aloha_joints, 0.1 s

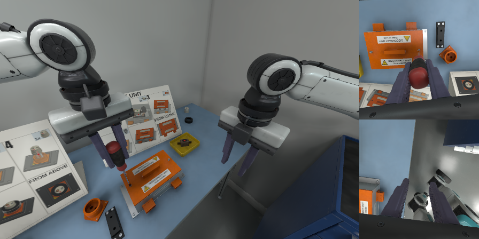R joints 99 52 -77 124 106 -103 132, 349 -201 1028, 0 0 -100, -85 -53 0, 42. L joints 112 35 -87 109 111 -99 -66, 388 125 1069, 2 1 -100, -62 78 0, 29. Torso joints 352. Base. Camera 157 -12 1339, 82 -12 -57, -14 -99 0
[1.955, 0.617, -1.524, 1.908, 1.941, -1.724, -1.148, 0.23, 1.728, 0.915, -1.350, 2.165, 1.849, -1.801, 2.306, 0.33, 0.352, 0.000, 0.000, 0.000]

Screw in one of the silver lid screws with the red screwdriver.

[1.902, 0.625, -1.472, 1.921, 1.909, -1.745, -1.650, 0.00, 1.726, 0.914, -1.351, 2.165, 1.847, -1.800, 2.305, 0.33, 0.353, 0.000, 0.000, 0.000]
